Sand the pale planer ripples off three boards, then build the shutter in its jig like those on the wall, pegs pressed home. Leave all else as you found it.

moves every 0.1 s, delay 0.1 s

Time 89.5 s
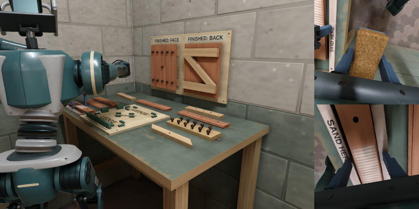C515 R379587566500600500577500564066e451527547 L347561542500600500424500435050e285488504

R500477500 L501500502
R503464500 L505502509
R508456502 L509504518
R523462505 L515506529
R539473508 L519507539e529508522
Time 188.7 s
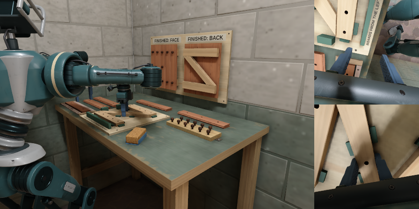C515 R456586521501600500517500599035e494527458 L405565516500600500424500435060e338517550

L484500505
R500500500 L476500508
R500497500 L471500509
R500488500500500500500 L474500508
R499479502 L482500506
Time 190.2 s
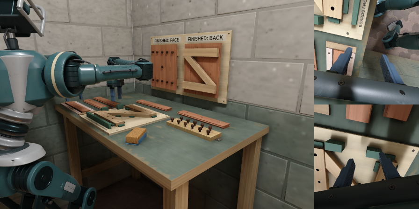C515 R437573557500600500547500589052e480524501 L390565520500600500424500435060e324518556

R476502547501512500500
R476502547500512500500
R477502547500512500500
R477502547501512500500
R478502545501511500500
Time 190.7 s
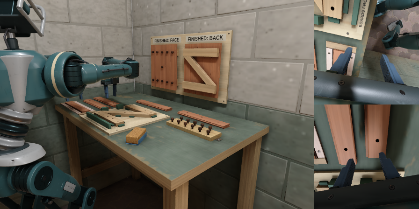C515 R424573583500600499565501576052e460524521 L390565520500600500424500435060e324518556

R479502542501511500500
R484501533501508500500
R490501523501505500500
R496501512501503500500
R499501504
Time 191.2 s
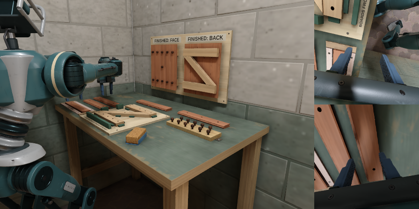C515 R415574599500600499576501565052e442523530 L390565520500600500424500435060e324518556

hold
hold
R496508506500500500521
R492516512
R491523512
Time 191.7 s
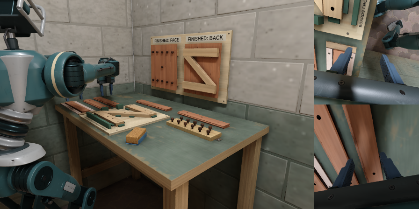C515 R413577603500600500577501564064e436525532 L390565520500600500424500435060e324518556

R493526510
R497526506
R499521502
R500512500
hold
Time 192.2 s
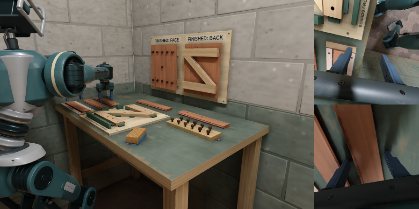C515 R411589606500600500576500565073e429530533 L390565520500600500424500435060e324518556

hold
hold
R500500501500500500460
R500500501500500500460
R499500500500500500460
R500500500500500500460
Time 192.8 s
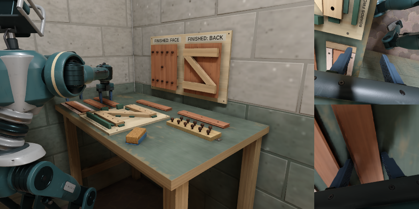C515 R411589606500600500576500565056e429530533 L390565520500600500424500435060e324518556

R500500500500500500490
R500500500500500500490
R500494500500500500490
R500485500
R501472499
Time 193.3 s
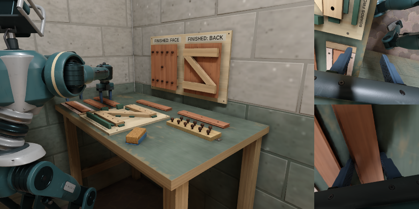C515 R411586606500600500576500564055e429529533 L390565520500600500424500435060e324518556

R502461497
R504460493500497500500
R507470487500491500500 L499500500
R510482483500486500500
R512490481500484500500
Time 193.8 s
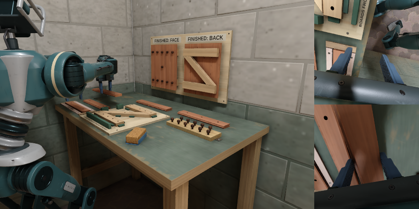C515 R414570601500600500568500573055e440521531 L390565520500600500424500435060e323518556

R512495479500483500500
R513498477500482500500
R514500475499482500500
R514500475499482500500
R514499476500482500500
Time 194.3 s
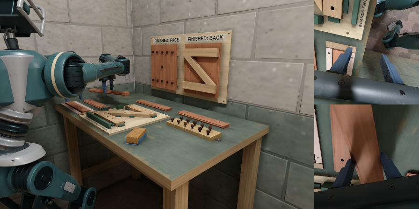C515 R421568588500600500540500592055e457521523 L390565520500600500424500435060e323518556

R514499476500482500500
R514500476499482500500
R514500476499483500500
R514499476500483501500
R514499476500482501500
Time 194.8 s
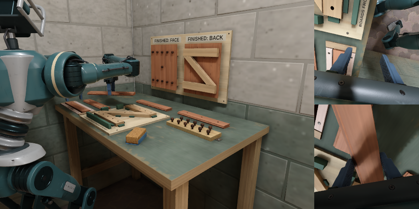C515 R429568575500600501508499600055e470522513 L390565520500600500424500435060e323518556

R514499476500482500500e519496479
R514499476500483499500e517497480
R514499476499483500500e517499478
R514500475499482500500e516501478
R514500476500482500500
